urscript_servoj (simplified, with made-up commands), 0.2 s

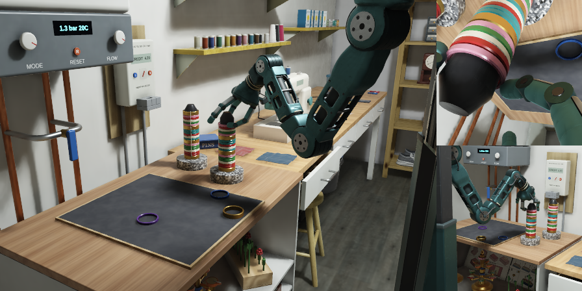R joints 42 23 120 0 -93 -142, 465 -276 203, 45 12 -88, -33 94 -4, 88, tips 0 -72 152, -1 -1 145, -73 42 153. Torso joints 683. Base. Camera 224 960 523, 21 -93 -30, -98 -22 0
servoj([0.7413, 0.3935, 2.1022, -0.0049, -1.6310, -2.4818])
rq_move(103)
set_thumb([0.000, -0.072, 0.152])
set_index([-0.001, -0.001, 0.145])
set_middle([-0.073, 0.042, 0.153])
set_torso([0.683])
set_base([0.000, 0.000, 0.0000])

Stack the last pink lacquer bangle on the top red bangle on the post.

rq_move(92)
set_thumb([0.000, -0.077, 0.152])
set_index([-0.005, -0.003, 0.140])
